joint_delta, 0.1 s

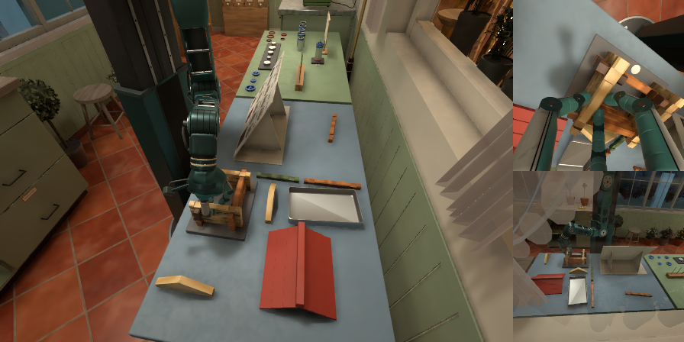R joints 57 -9 117 -10 -77 -162, 226 -243 101, -2 12 -99, -26 96 12, 21, tips 0 -22 153, 16 9 151, -14 8 151. Torso joints 736. Base. Camera 524 -578 666, -31 63 -71, 91 41 -3

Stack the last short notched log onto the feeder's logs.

R500503497498499504485t500506498i500497499m501497499 B500500500
